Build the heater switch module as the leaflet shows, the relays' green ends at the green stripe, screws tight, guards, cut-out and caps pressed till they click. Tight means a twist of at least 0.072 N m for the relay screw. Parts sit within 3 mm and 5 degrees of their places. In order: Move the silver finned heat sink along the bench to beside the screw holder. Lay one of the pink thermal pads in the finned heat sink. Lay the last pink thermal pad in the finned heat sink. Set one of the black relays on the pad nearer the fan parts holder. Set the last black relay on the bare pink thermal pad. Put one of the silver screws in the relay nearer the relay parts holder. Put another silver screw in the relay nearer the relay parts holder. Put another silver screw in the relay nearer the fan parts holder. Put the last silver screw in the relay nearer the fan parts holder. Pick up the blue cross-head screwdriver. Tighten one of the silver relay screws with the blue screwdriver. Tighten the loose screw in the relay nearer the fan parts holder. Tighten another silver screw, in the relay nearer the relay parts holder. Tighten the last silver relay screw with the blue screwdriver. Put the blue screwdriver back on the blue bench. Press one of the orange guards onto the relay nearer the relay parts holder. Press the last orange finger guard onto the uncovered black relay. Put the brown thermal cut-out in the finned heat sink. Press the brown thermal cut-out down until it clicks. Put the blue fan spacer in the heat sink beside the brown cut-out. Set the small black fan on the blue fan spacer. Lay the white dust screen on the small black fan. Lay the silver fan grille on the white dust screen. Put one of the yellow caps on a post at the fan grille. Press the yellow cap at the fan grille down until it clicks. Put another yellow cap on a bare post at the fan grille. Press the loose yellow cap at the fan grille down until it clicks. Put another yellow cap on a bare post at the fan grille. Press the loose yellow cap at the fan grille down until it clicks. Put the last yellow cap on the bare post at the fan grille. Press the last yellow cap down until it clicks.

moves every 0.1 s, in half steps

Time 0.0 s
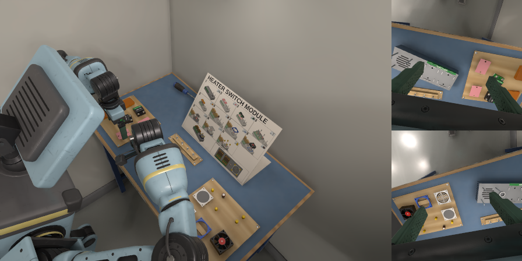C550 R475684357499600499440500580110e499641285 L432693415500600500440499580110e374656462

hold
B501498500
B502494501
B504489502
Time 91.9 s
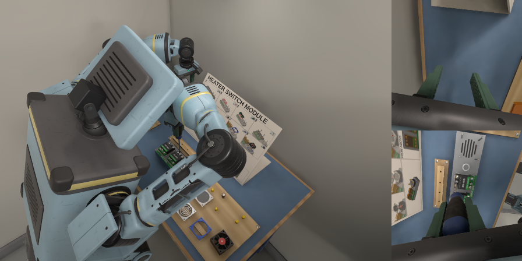C550 R492690409500600500460500408029e523626340 L496713504500600500415500447051e420661496

R500500500500382500500
R499500498500382500500
R498500496499380498500e516532505
R498500496501382497500
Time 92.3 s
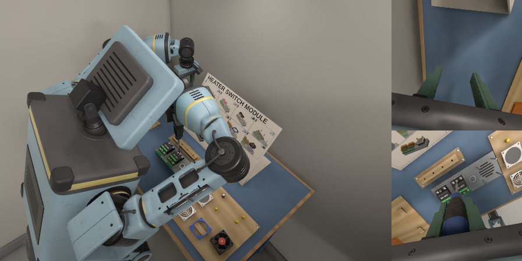C550 R492690409500600500536500407029e527634341 L496713504500600500415500447051e420661496

R501500497502380499500
R502500499500380500500
R502500499499382498500e509524504
R502500499499382498500
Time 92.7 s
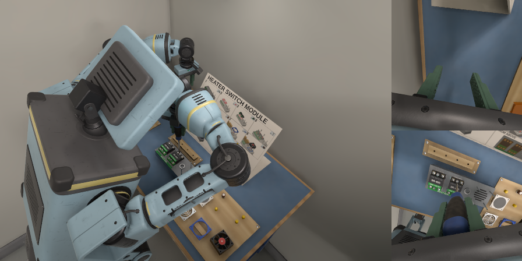C550 R492690409500600500598500481029e530641342 L496713504500600500415500447051e420661496

R502500499500382500500
R503500501500382500500
R503500501499382498500
R503500501499380498500
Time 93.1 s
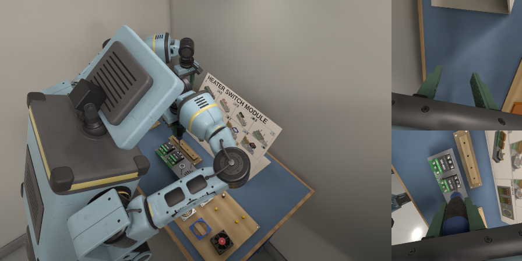C550 R493690408500600500583500555029e532647343 L496713504500600500415500447051e420661496

R501500502500380500500e506524503
R501498502500382500500
R501500502501382497500
R501502502501380497500
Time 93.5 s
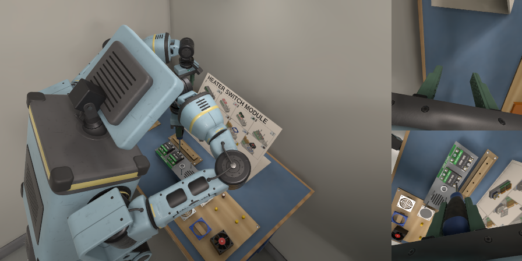C550 R493690409500600500497500600029e532653345 L496713504500600500415500447051e420661496

R501504502499382498500
R499506503499382498500
R497508504500390500500e499514507
R499514503500430500500e502506499
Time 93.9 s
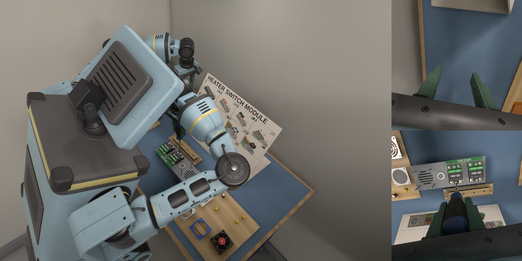C550 R493691409500600500422500562029e533658347 L496713504500600500415500447051e420661496

R500516500500482500500e501498497
R501510497500546500500e502492492
R501510497500594500500e501486493
R501510497499614503500e501484490
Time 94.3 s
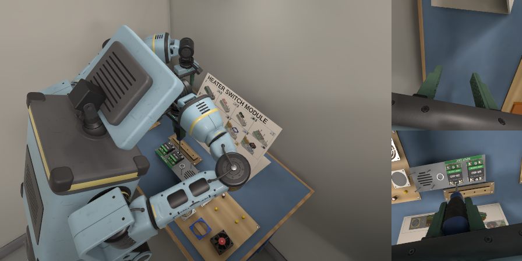C550 R493693409500600501439499579029e533655345 L496713504500600500415500447051e420661496

R501510497499622503500e500480491
R498510496499622503500
R498510496499622503500
R496510497497620504500
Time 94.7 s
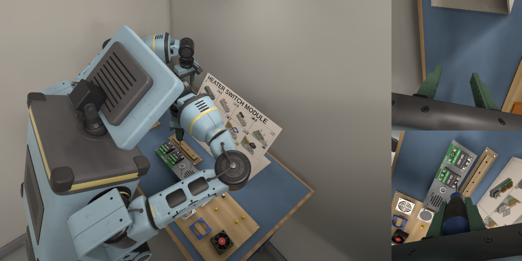C550 R493693409501600501524499597029e532651344 L496713504500600500415500447051e420662496

R496510497497622504500
R496506497499620503500e495472491
R496506497501618502500
R495506498501620502500
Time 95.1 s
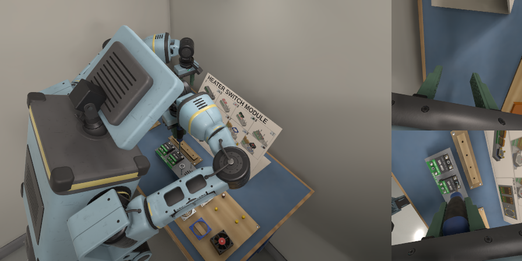C550 R493693408501600500591499542029e531645342 L496713504500600500415500447051e420661496

R496506500500622504500
R496506502500622504500e493474492
R496506502500620504500
R496506502499620503500
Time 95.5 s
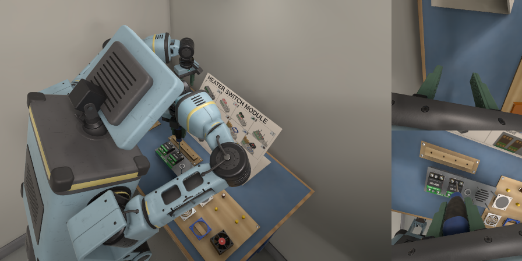C550 R493693409501600500589500455029e529639341 L496713504500600500415500447051e420661496

R496506502499618503500e486468496
R496506502501620502500
R496506502501622502500
R499506503501620502500
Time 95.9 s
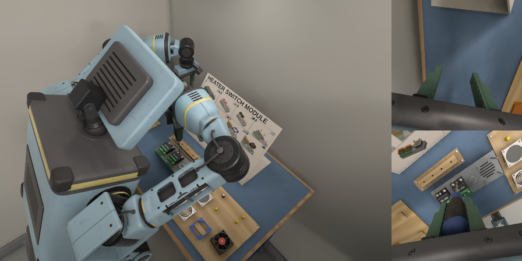C550 R492693409501600500521500402029e526632341 L496713504500600500415500447051e420662496

R501506502502620504500
R501506502502620504500e479466495
R501506502501612502500
R501506502500570500500
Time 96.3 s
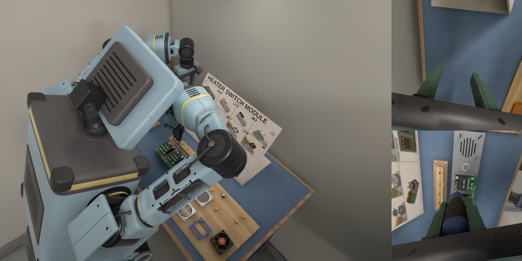C550 R492693410500600500439500421029e522625340 L496713504500600500415500447051e420662496

R501506502500526500500
hold
R500506500
R500504500
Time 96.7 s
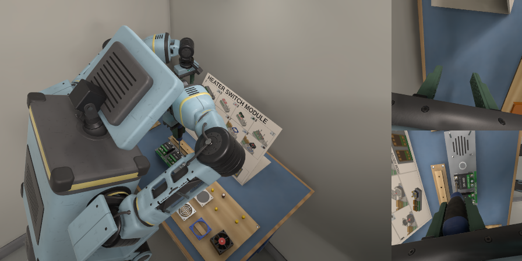C550 R492693410500600500430500428029e521624340 L496713504500600500415500447051e420662496

R500492500
R500480500500492500500
R500482500500450500500
R497492499500406500500
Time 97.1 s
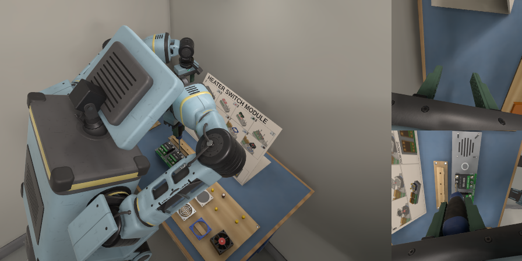C550 R492690410500600500451500413029e521624339 L496713504500600500415500447051e420662496

R496500497500386500500
R499500498500382500500
R499500498499382498500
R499500498499382498500e515528503
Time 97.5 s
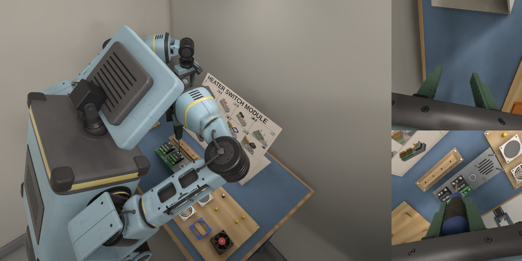C550 R492690409500600500536500407029e526633340 L496713504500600500415500447051e420662496

R501500497500382500500
R501498497500380500500
R501500497500382500500
R502500499501382497500
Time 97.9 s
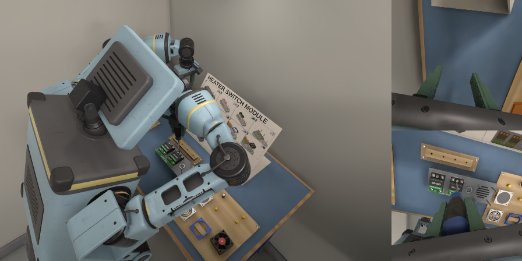C550 R492690408499600500591501459029e529640341 L496713504500600500415500447051e420661496

R502500499501380497500e509526504
R502500499499382498500
R502500499500382500500
R503500501500382500500
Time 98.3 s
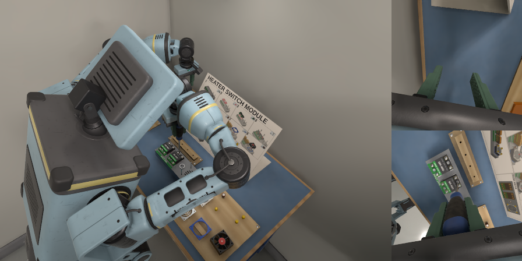C550 R493690408500600501583500555029e531646343 L496713504500600500415500447051e420661496

R503500501499382498500
R501500502499380498500e504522507
R502500504499380498500
R502500504499382498500
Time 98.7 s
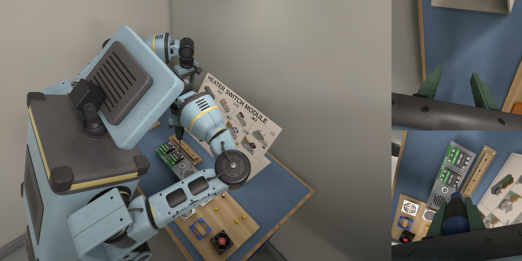C550 R493690409500600500509500600029e532651344 L496713504500600500415500447051e420661496

R499502503500382500500
R499504503500380500500
R499506503501382497500e501520506
R499508503501388497500
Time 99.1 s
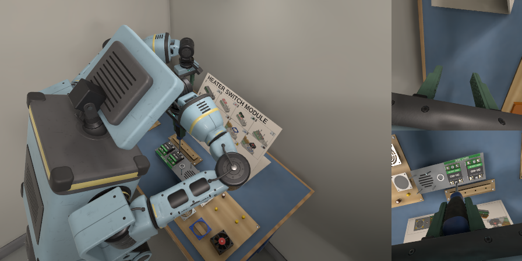C550 R493691409500600501428500570029e533657346 L496713504500600500415500447051e420661496

R498512501500430500500e501510502
R500518500498484501500e501496497
R502512499500546500500e501484493
R499508498501594502500
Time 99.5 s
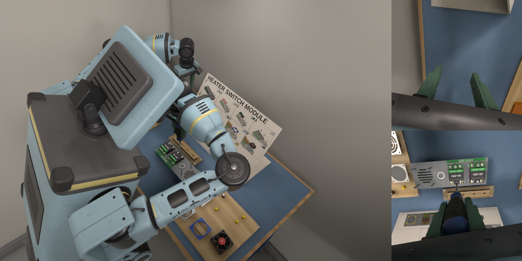C550 R493693409500600500431500573029e533656346 L496713504500600500415500447051e420662496

R501506497501616502500
R499506498501620502500
R499506498499620503500e500480491
R498506496499620503500
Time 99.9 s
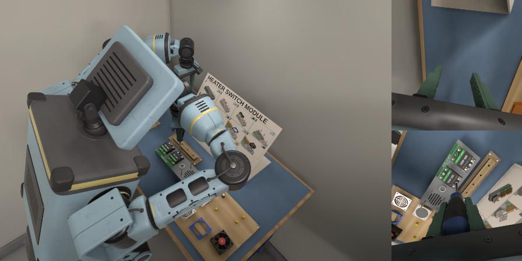C550 R494693409500600500502500600029e533652344 L496713504500600500415500447051e420662496

R498506496501620502500
R496506497501620502500
R496506497499620503500e494474494
R496506497499620503500
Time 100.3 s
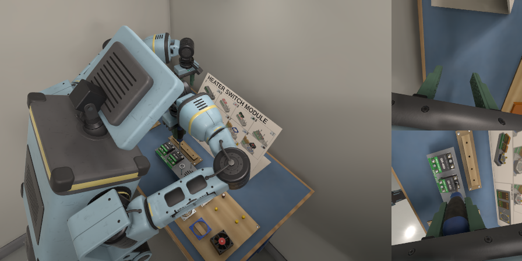C550 R493693408501600500585499552029e532647343 L496713504500600500415500447051e420662496

R495506498500620504500
R496506500500620504500
R496506500499620503500e493474495
R495506503499620503500
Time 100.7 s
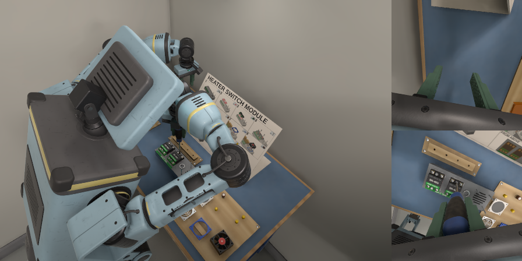C550 R493693408501600501597499477029e530641341 L496713504500600500415500447051e420662496

R496506502499622503500e488468495
R496506502500622504500
R496506502502622504500
R497506504501620502500
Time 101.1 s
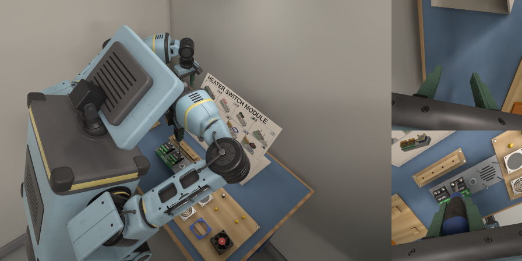C550 R492693409501600500532500405029e527634341 L496713504500600500415500447051e420662496

R499506503499622503500e482464496
R499506503501620502500
R501508502501620502500
R501508502501614502500
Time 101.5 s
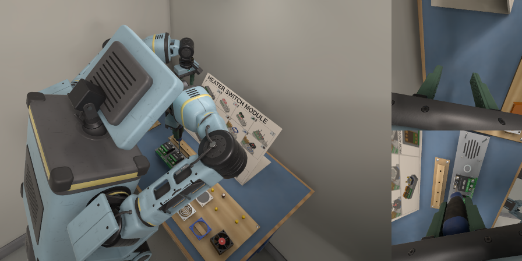C550 R492693409500600500448500415029e523627340 L496713504500600500415500447051e420661496

R501508502501572502500
R501508502500528500500
hold
hold
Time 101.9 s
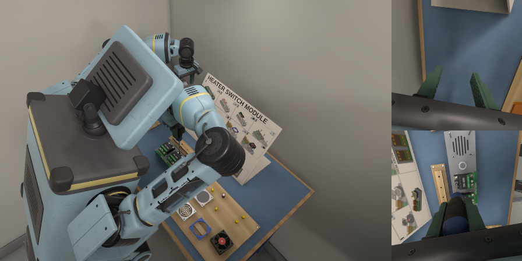C550 R492693410500600500430500428029e521624340 L496713504500600500415500447051e420661496

R500492500
R500480500501492502500
R499480498500450500500
R499492498500406500500
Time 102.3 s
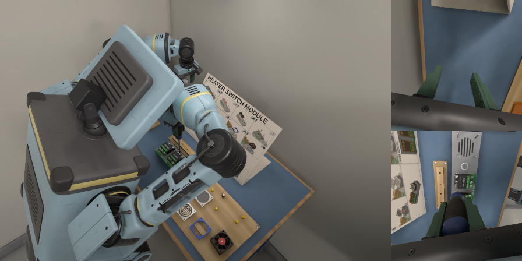C550 R492690410500600500443500418029e522625339 L496713504500600500415500447051e420661496

R499500498500386500500
R499500498500382500500e518532504
R499500498499382498500
R498500496499382498500
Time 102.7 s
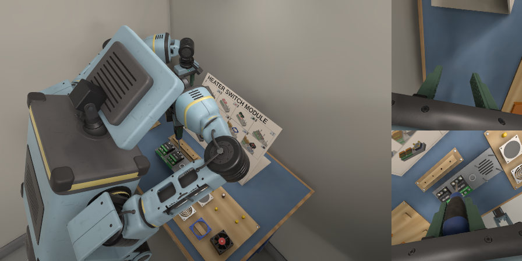C550 R492690409500600500537500407029e526632340 L496713504500600500415500447051e420662496

R499500498500382500500
R502500499500382500500
R504500498502382499500e513528499
R501500497502382499500
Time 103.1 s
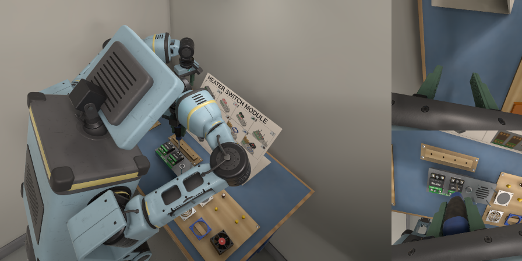C550 R492690409500600500592500460029e530640341 L496713504500600500415500447051e420661496

R502498499499382498500
R502500499499382498500
R503500501500382500500
R503500501500380500500
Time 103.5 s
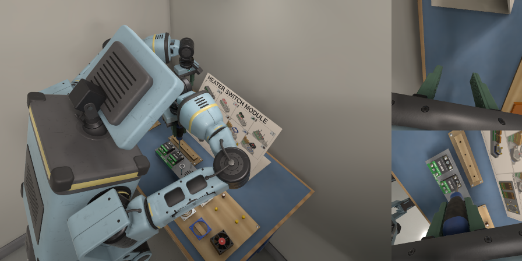C550 R493690408500600500583500556029e532646343 L496713504500600500415500447051e420661496

R503500501499380498500e502518508
R501500502501382497500
R502498504502382499500
R502500504500380500500
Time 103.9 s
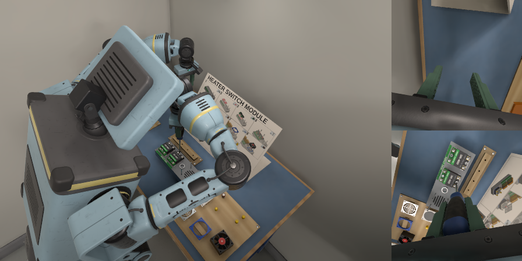C550 R493690409500600501519499598029e532651344 L496713504500600500415500447051e420662496

R502502504499382498500
R499506503499382498500
R496506502499380498500
R496508502499390498500e499514507
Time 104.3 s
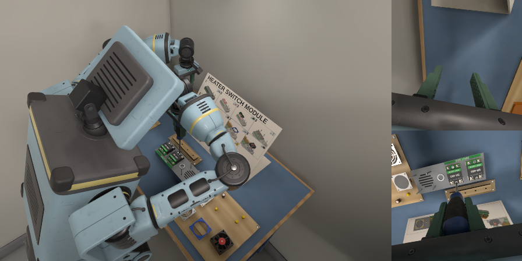C550 R493691409500600500428500569029e533657347 L496713504500600500415500447051e420662496

R498514501500430500500e500502500
R500516500500484500500e502496495
R502510499500546500500e502492492
R502506499501594502500e503488489
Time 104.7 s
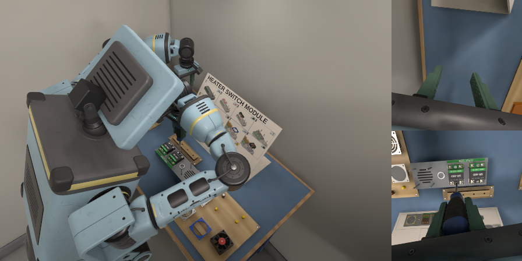C550 R493693409500600500431500573029e533657346 L496713504500600500415500447051e420661496

R501504497501616502500
R499506498501620502500
R499506498501620502500
R498506496499620503500e498476492
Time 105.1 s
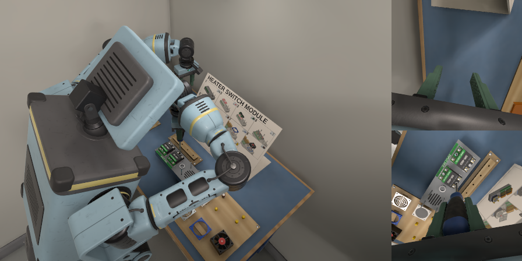C550 R494693409500600500513500599029e533653344 L496713504500600500415500447051e420662496

R498506496499620503500
R496506497499620503500
R496506497499622503500
R496506497499622503500e493472495
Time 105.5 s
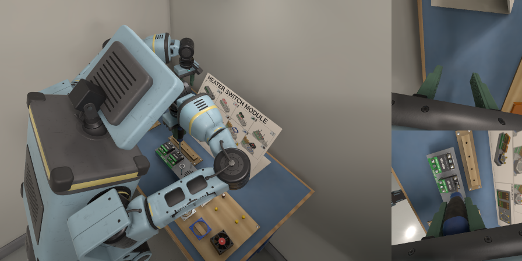C550 R493693408501600501586499552029e532648343 L496713504500600500415500447051e420661496

R496506497499620503500
R495506498499620503500
R496506500499620503500
R496506500499620503500
